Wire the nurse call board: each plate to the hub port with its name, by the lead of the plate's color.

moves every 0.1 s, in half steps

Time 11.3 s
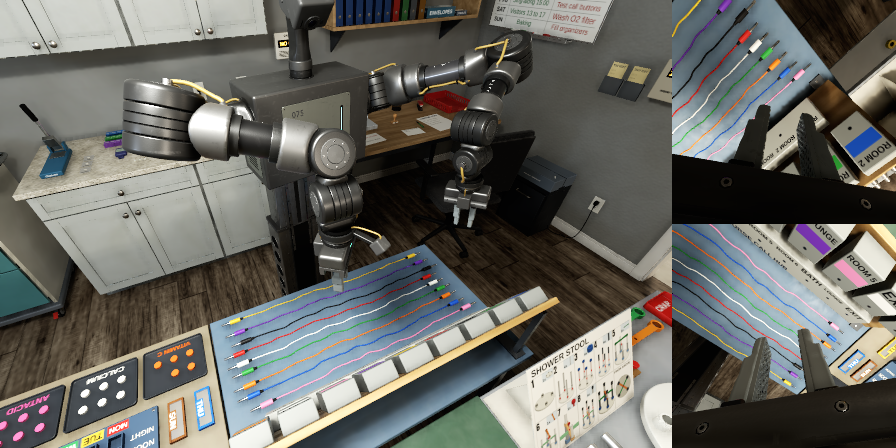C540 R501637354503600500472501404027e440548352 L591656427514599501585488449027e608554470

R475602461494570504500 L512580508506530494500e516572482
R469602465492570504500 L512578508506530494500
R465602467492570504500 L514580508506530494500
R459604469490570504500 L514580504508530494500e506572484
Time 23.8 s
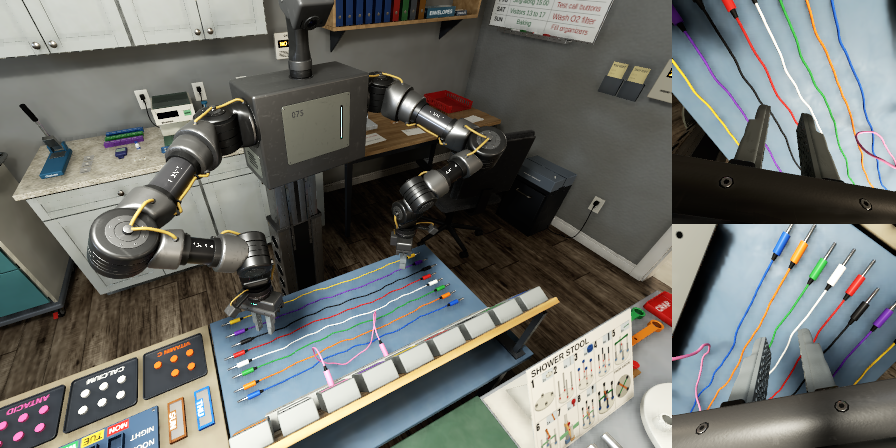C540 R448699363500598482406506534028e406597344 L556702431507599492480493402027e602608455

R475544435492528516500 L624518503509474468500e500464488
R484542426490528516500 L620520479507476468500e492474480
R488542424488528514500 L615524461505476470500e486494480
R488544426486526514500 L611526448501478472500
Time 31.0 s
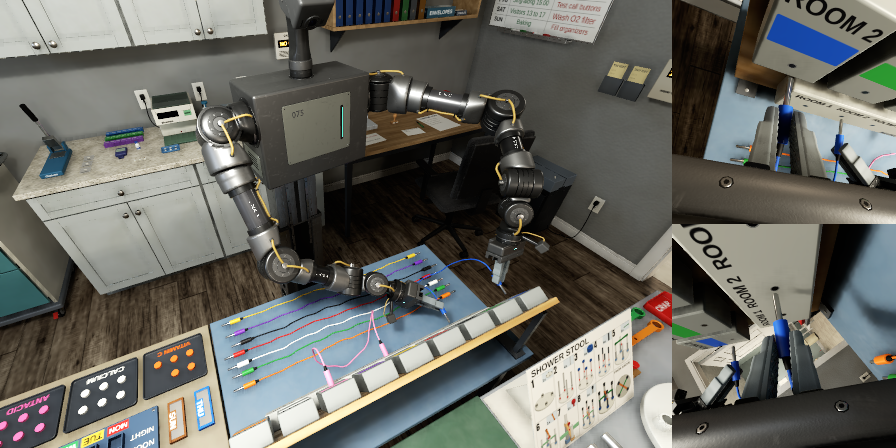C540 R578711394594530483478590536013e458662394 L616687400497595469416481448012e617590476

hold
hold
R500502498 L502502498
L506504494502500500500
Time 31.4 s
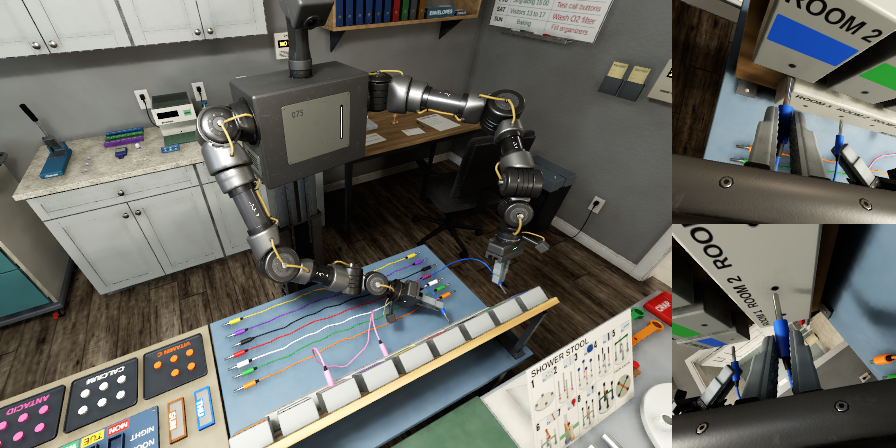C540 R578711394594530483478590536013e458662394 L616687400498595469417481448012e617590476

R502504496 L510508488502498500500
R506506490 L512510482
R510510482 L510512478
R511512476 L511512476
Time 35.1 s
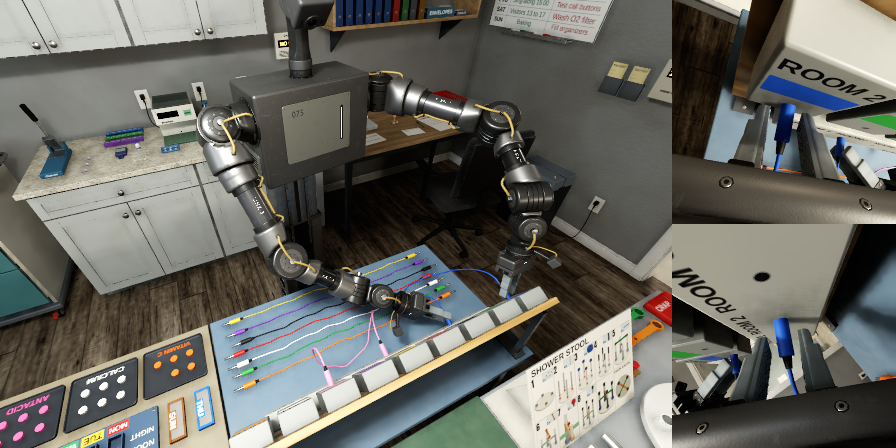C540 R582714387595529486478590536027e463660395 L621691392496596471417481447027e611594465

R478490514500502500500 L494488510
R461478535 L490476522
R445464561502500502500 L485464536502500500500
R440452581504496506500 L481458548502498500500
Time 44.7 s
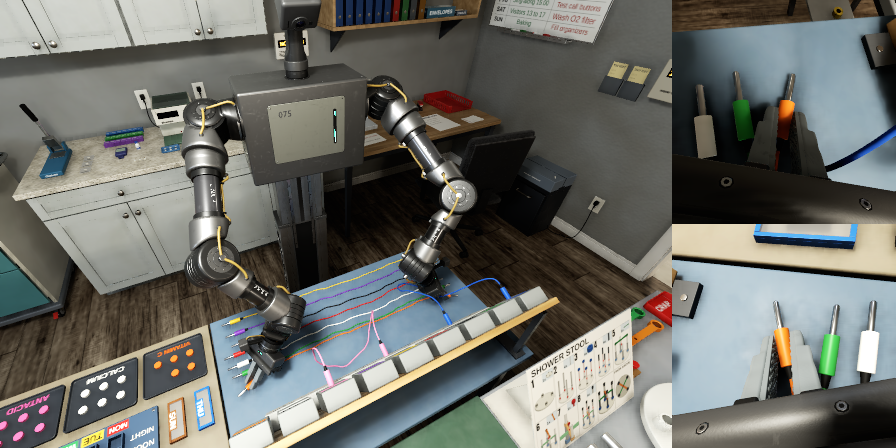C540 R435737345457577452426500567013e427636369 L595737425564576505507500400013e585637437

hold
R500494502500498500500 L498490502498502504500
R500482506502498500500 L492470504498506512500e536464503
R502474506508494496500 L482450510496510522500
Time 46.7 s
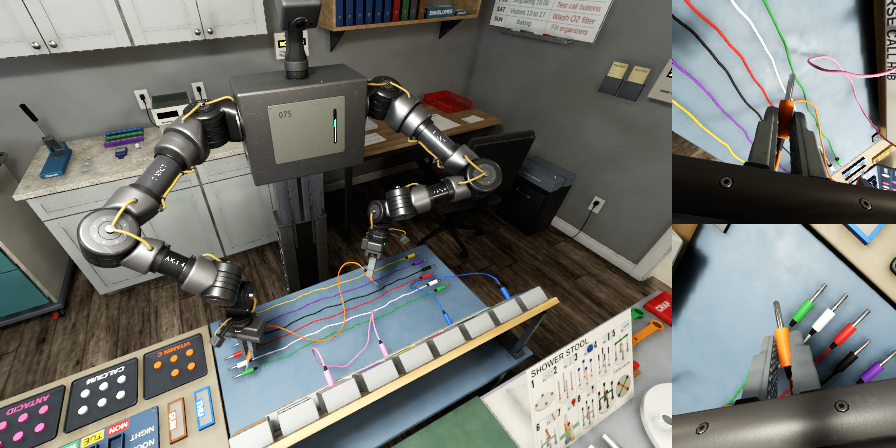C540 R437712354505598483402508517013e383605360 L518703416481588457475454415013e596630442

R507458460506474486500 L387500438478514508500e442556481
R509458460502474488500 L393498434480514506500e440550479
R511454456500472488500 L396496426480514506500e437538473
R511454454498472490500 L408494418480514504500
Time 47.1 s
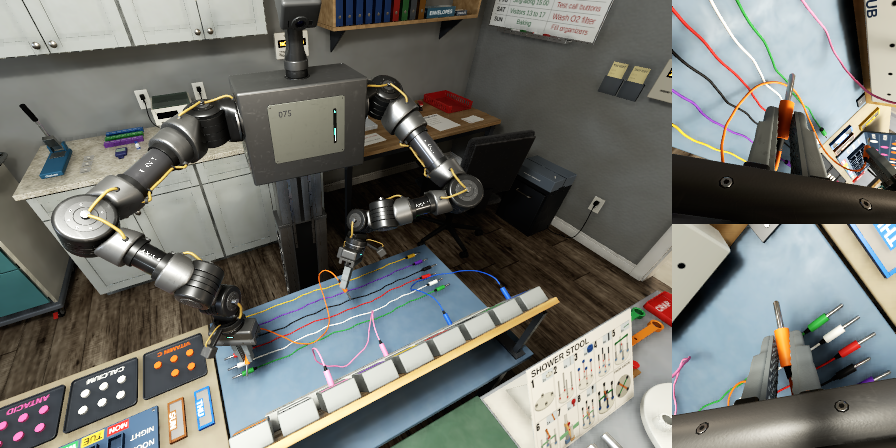C540 R439704347515598486401515501013e379600360 L500702404473582449471443423013e587636438

R511450450496472492500 L420492406482514502500
R511448448492474494500 L436490393484512500500
R511444446490474494500 L452492385484512500500
R513444444490474496500 L471502383484512500500e465478461
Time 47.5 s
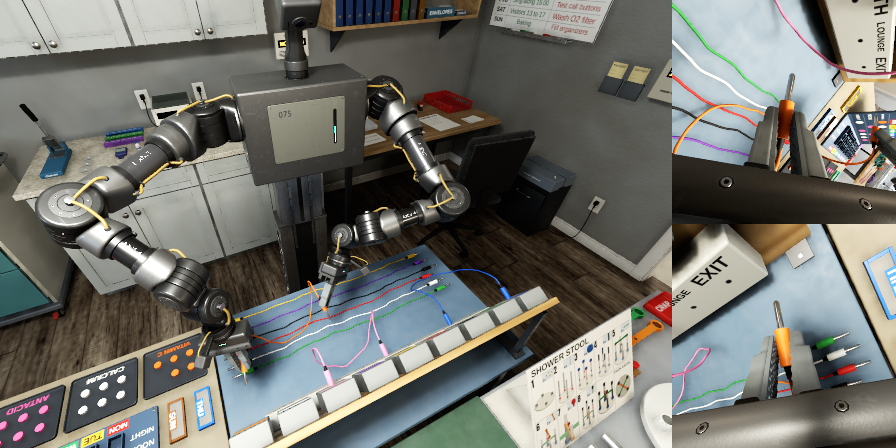C540 R441694337522596486404520482013e376594361 L487700385468576443465435433013e576637430

R515444440490474498500 L493516382486512500500
R519454434492478500500 L517530384488510500500
R524468427492484500500e536478487 L538542387490508500500
R527488433496490500500 L542544405494506500500
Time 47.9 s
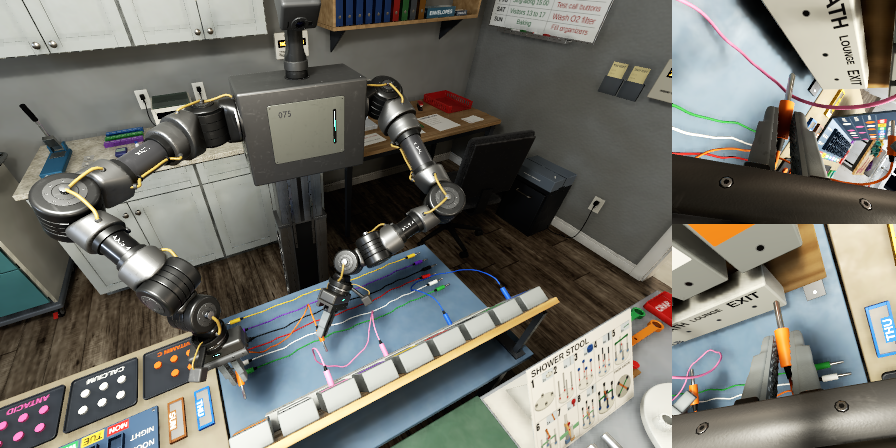C540 R444685324526595484408519467013e379588359 L488705362464571439461429441013e571634425

R523504447 L538538429
R513512470 L525526457
R506506488498500500500
hold
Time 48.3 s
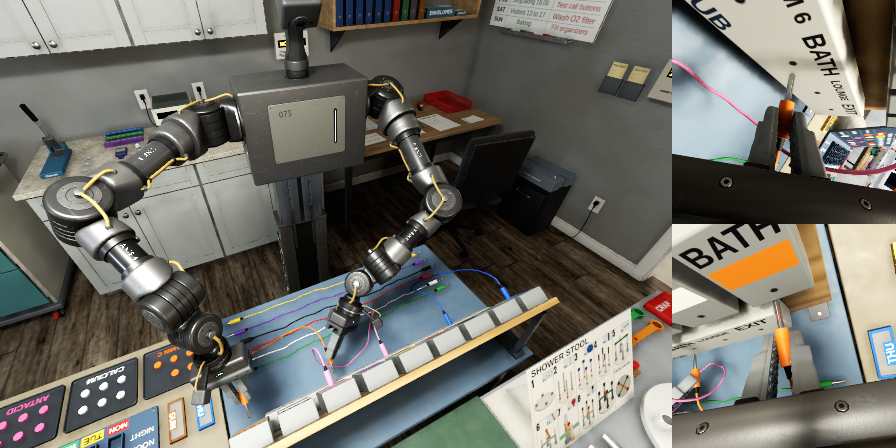C540 R448687317526595484408519465013e385589357 L493710352463570439460429443013e569634424

hold
hold
hold
hold
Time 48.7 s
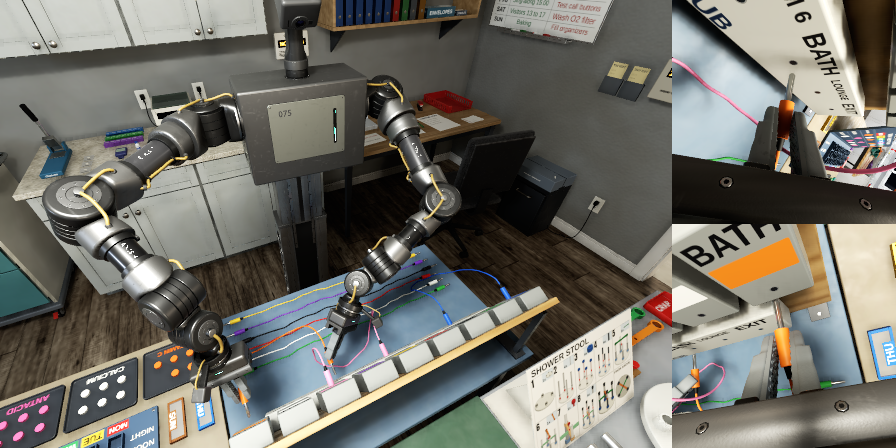C540 R448686317526595483408518465013e385589357 L493710352463570439460429443013e569634424

hold
L500502500
hold
hold
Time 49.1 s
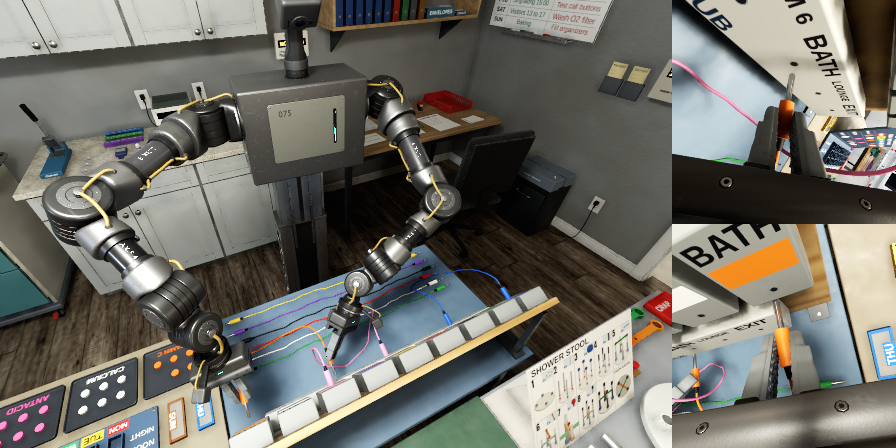C540 R448686317526595483408519465013e385589357 L493711352463570439460429442013e569634425

R500500500
hold
R500500498 L502500498
R504504494504502502500 L504502494
R508508488506502504500 L506504490502498500500
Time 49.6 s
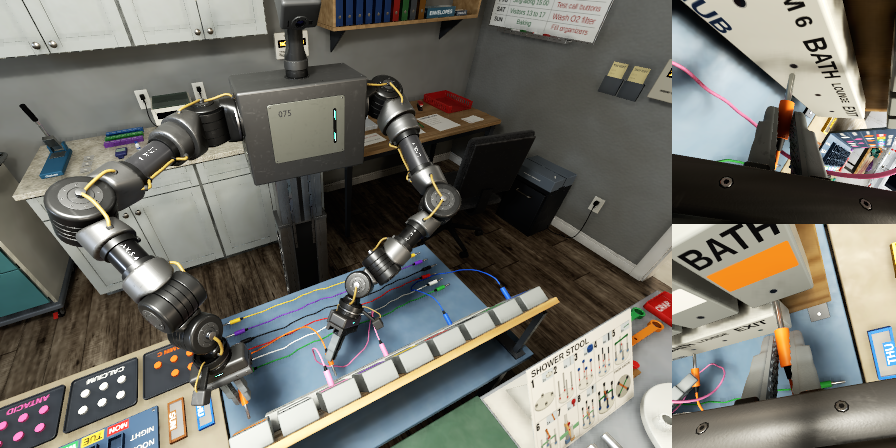C540 R448687316525596484408519465013e385589357 L493711351463570439460429442013e569634424

R512512482 L510508484
R512512478 L512510480
R511512476 L511512476
R511512474 L511512474
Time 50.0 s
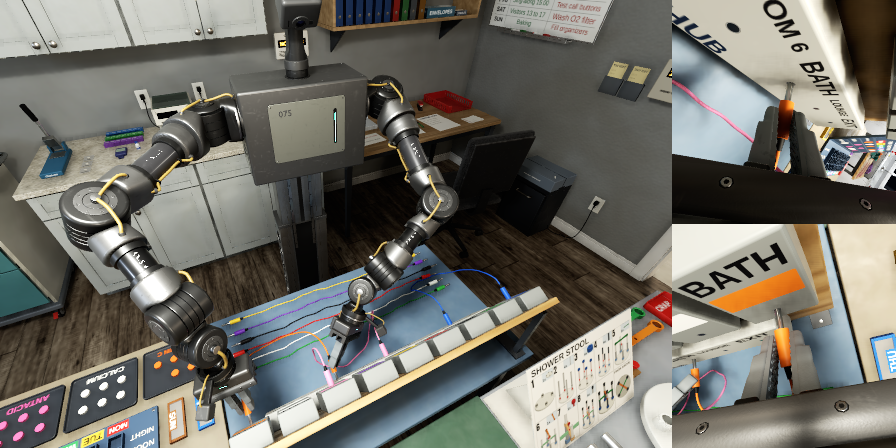C540 R450689312524596486408518466013e391591356 L495713347463571440460429441013e567635424

R513514474 L513514474
R513516470 L515516470
R515518468 L517518466
R517520462 L521520460
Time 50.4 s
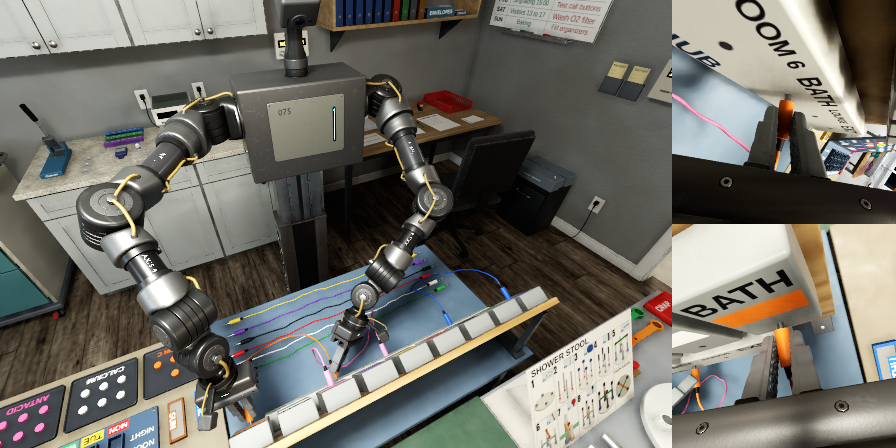C540 R452691309524596486408518466013e397593355 L497715345462570440460429442013e564635423

R517520464500500500500 L521520460
R513518470 L517518466
R513516472 L517516470500496498500
R511514472500502498500 L517514470
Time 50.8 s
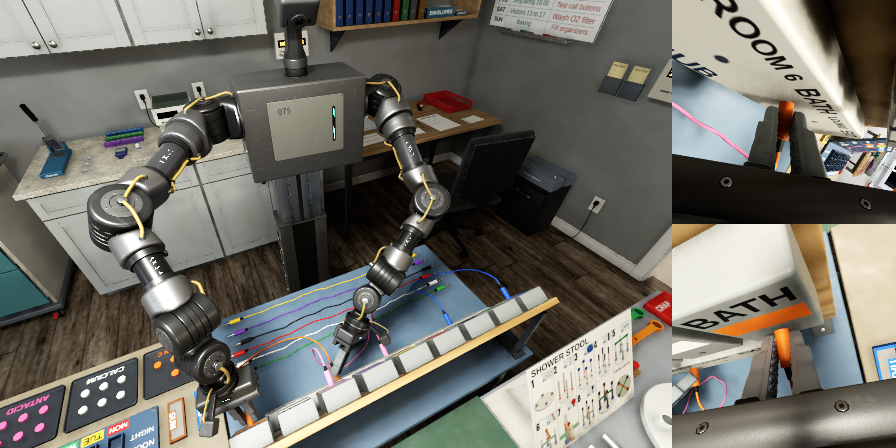C540 R452691308523596488408518465013e401594355 L497715344461571441460429442013e562635422

R508510482 L512510480500496498500
R502504492 L508504492500498500500
R500502498498500500500 L504500498
R498500502500500500500 L504498502
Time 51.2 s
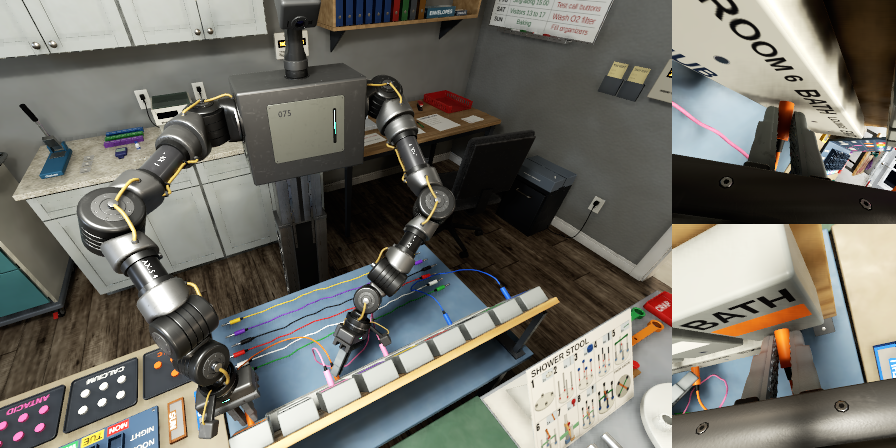C540 R452691308524597489408518465013e398593355 L497715344460570441460429442013e565635423

hold
hold
hold
L500498502500500500500 B500500500
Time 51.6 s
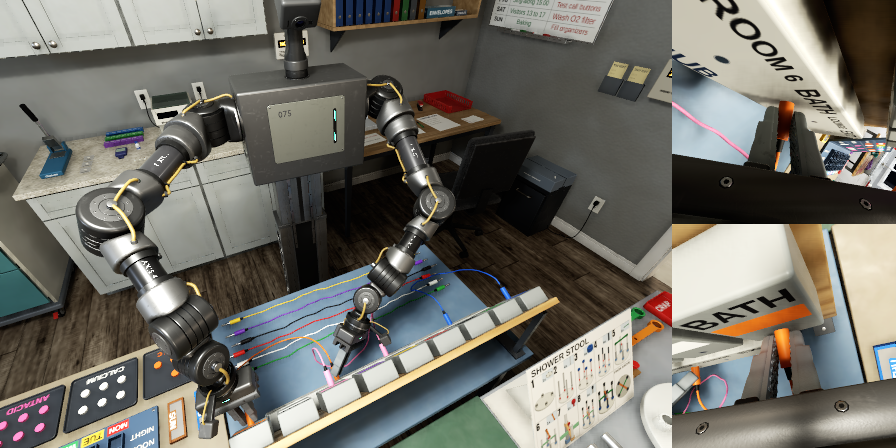C540 R452691308524596489408519466013e398593355 L497715344461570441460429442013e565635423

hold
hold
hold
L500500500
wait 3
R502500502500500500514 L500500500500500500514
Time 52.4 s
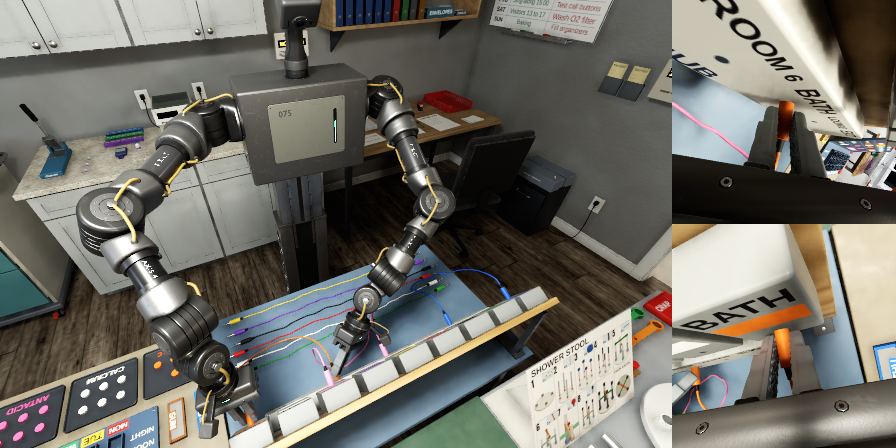C540 R452691308524596489408519466013e398593355 L497715344461570441460429442013e565635423

hold
hold
hold
R496496502 L500496506
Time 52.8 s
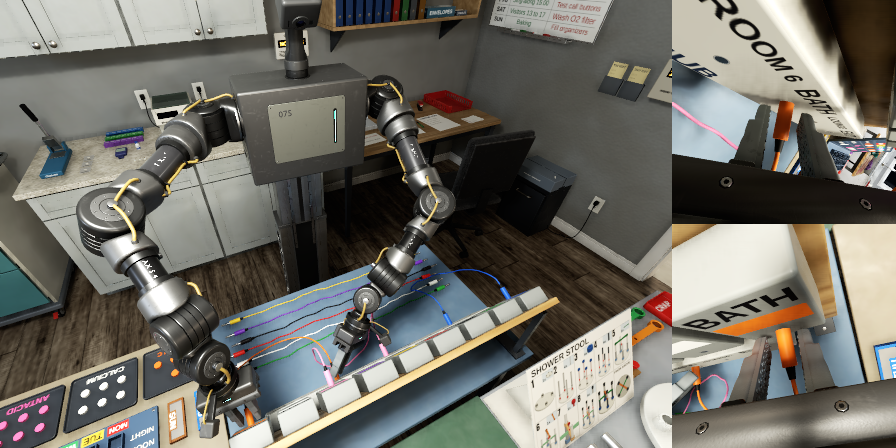C540 R453691308524596489408519466027e398593355 L497715344461570441460429442027e565635423

R488484512 L499484524500498498500
R481468528500502500500 L495468546
R473454547502506502500 L486454570504498498500
R467448561504512504500 L474446589506498500500
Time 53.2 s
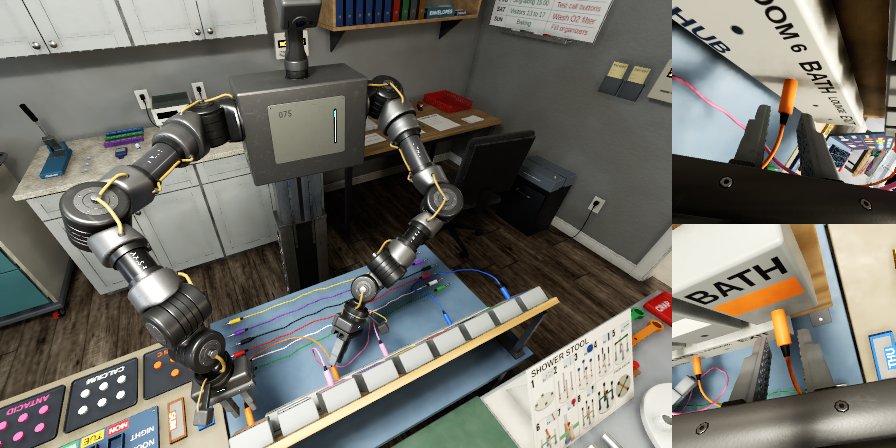C540 R448685314523597489407518468027e388587356 L495709354462572442460430440027e573633426

R467458567506520506500 L468446599510498498500e534482507
R469476567508526510500 L472452603512496498500e524484503
R475494563510528510500 L486460606514496496500e522484504
R481508556510528510500 L502474612516494496500e522490508
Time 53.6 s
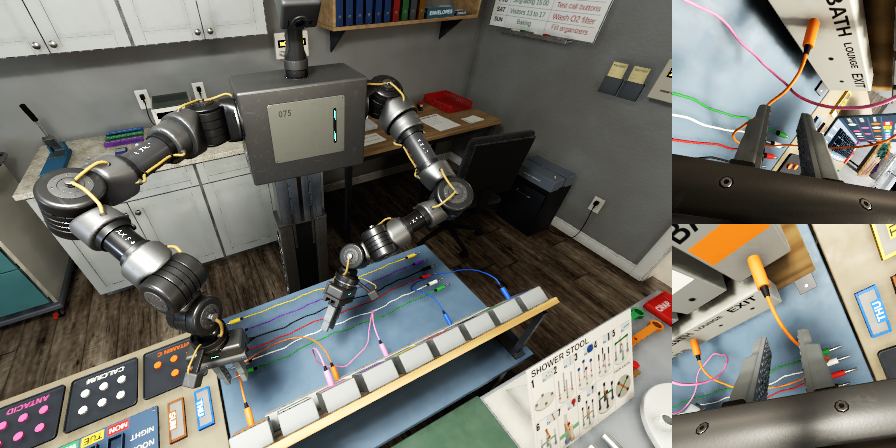C540 R443681326516598490403514483027e383585358 L491700371465576445461435435027e577631427

R483516552508530510500 L520484614518494494500e524494511
R487522552506530512500 L534492613518492494500e524492511
R487522550506530512500 L550498609520492492500
R489524548504530512500 L566502601520490492500
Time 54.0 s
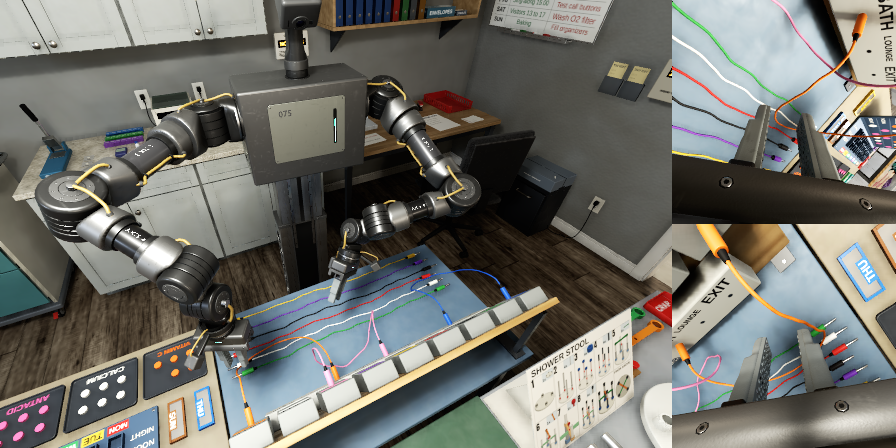C540 R440684336507599492400508503027e384587357 L496698393470583453461444427027e582629429

R489522544502532512500 L580504590522488490500
R489524544502530512500 L592506580522486488500
R489522542500530510500 L602504570522486488500
R489522542498530510500 L607504564522484486500e546456513
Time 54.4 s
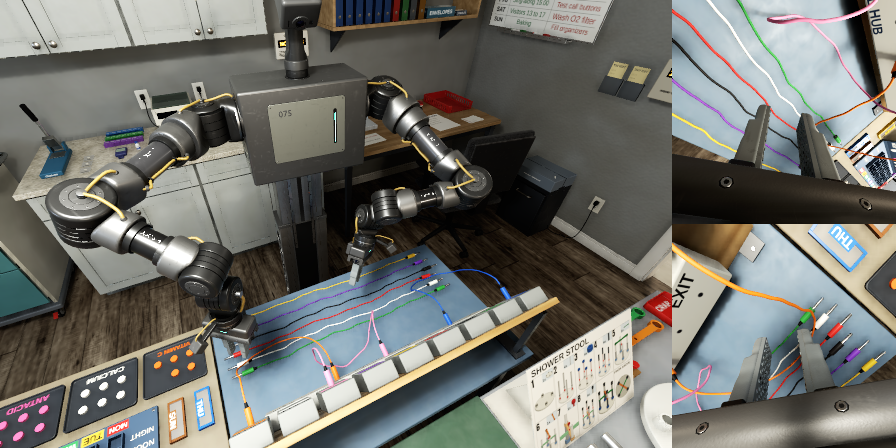C540 R438689344498600493403500524027e387590357 L513698409479590462465457417027e590624432

R489520542498530510500 L611504560522484486500e544452519
R489522542498530510500 L613504558522482484500e546452519
R489522540496532510500 L615504556522480484500
R489522540494532510500e530514495 L613502554520480482500e540448519
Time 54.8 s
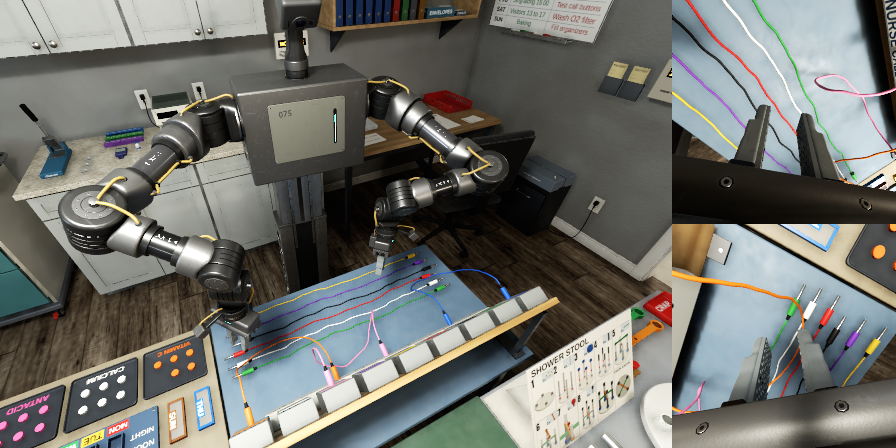C540 R435693352490599492410495544027e391593356 L534698420492596473471472408027e600616437

R489522540492530508500 L613502552518478482500e538444521
R487524538492530508500 L615502550518478482500e541448529
R487528536492530508500e536516495 L617502545518478480500
R487532532490530508500e542510493 L619502541518478480500
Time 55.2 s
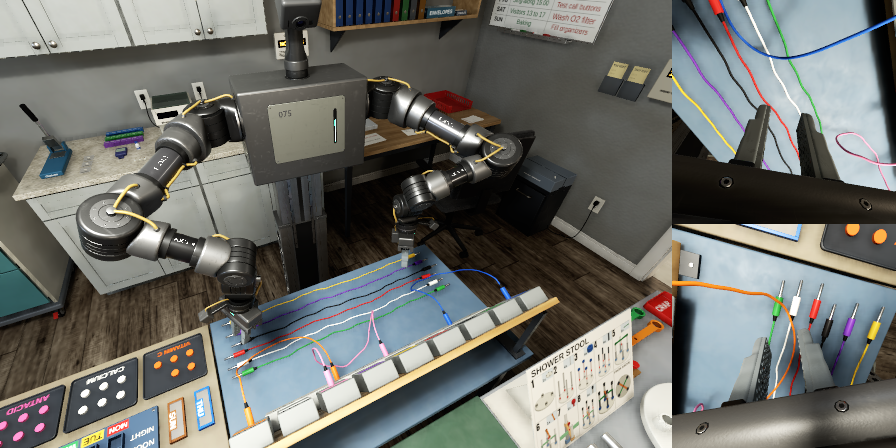C540 R433698360483598490422493562027e397597355 L556699430507598484482486403027e608606443

R486534522488530506500 L621502535516478480500
R486538514488530504500 L619510533514476480500
R486538504488530504500 L609526530512476478500
R488536498488528502500 L591542528510476478500
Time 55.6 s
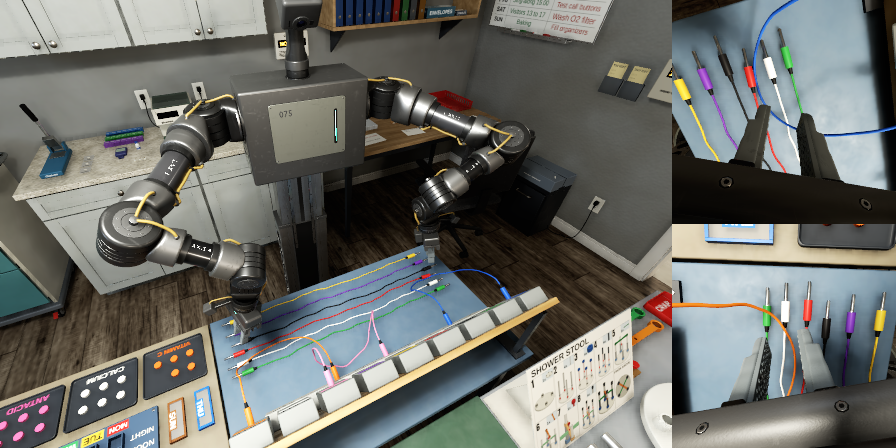C540 R431705363476596486436496577027e402602355 L579701437522597496497496400027e615603453

R490526494490522502500 L560548521508480482500
R492518496492516500500 L532542511506486486500
L510524504504492492500
L502510502
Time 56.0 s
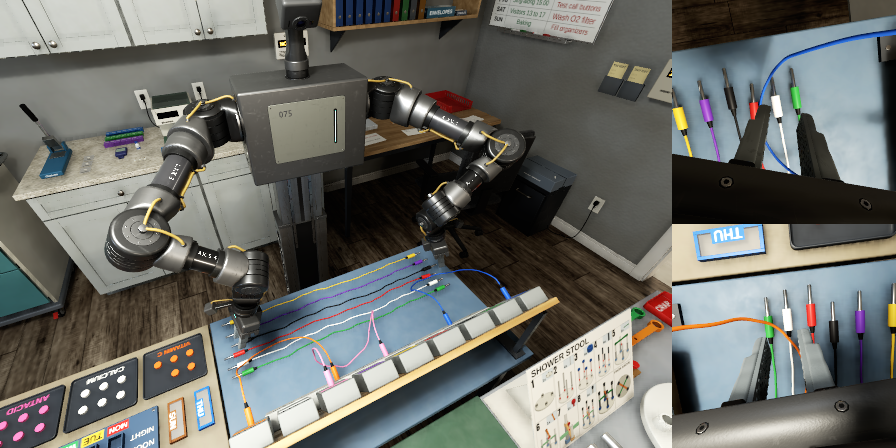C540 R429709362474595483446500584027e403605356 L588709440531595503507501400027e613608453

L500500500
hold
hold
hold
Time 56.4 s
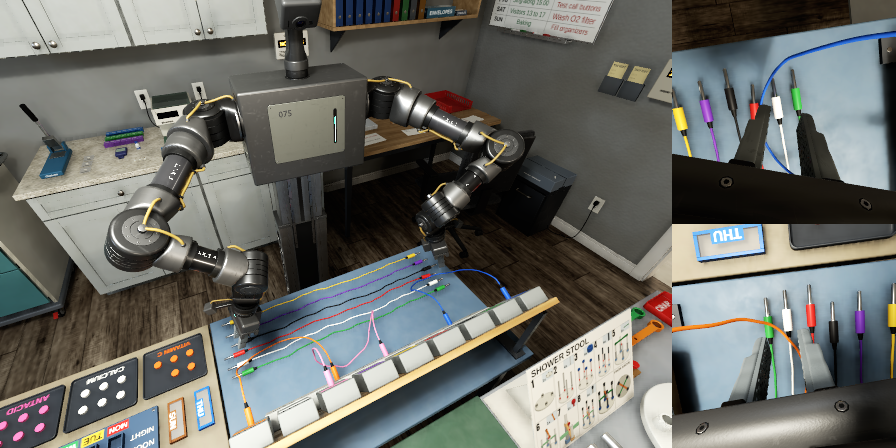C540 R429709362474595483446500584027e403605356 L588709440532595503508501400027e613608453

hold
L498498500
R500500500
hold
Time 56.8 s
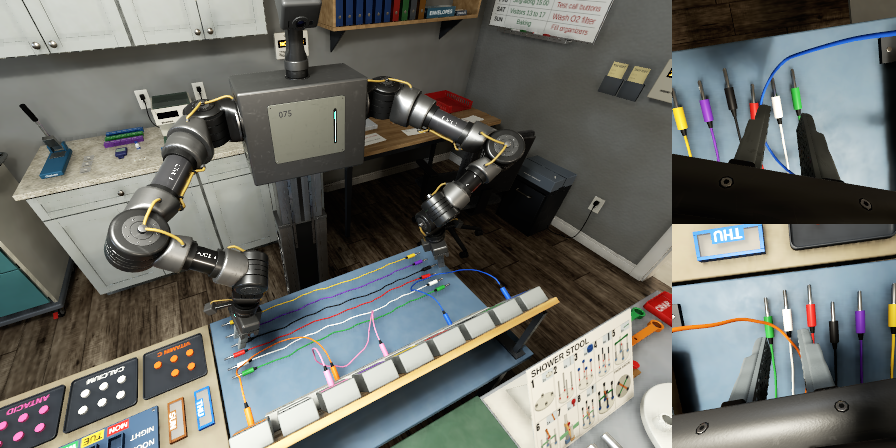C540 R429709362474595483446500584027e403605356 L588709440532595503508501400027e613608453

hold
R482498496502500498497 L520498512498494504500
R462498491504500494500 L541498527498488506500
R438498483504500492500 L567496547498482508500e552470601
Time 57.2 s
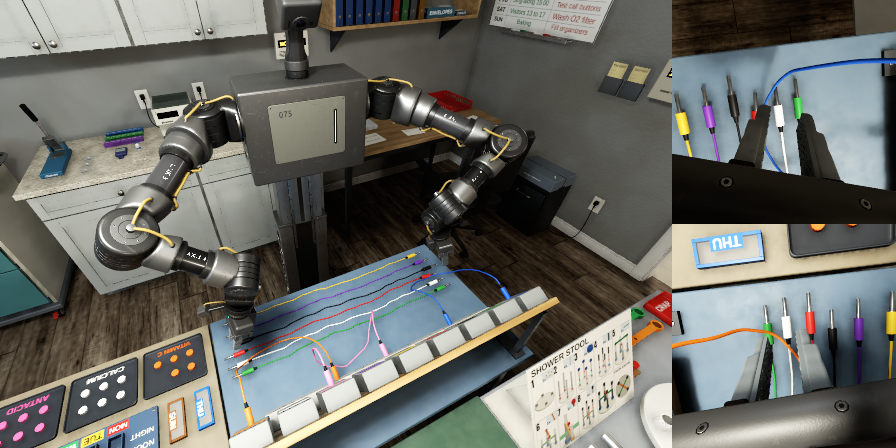C540 R425709361476596485446500584024e398604356 L593709443529596504513500401027e617607458

R430504480506500488500 L579498556496478510500e551468623
R439528473504500490500 L591508556496474512500e545470631
R465556469 L587526546496476510500
R493576468498500498500 L568558517494484506500
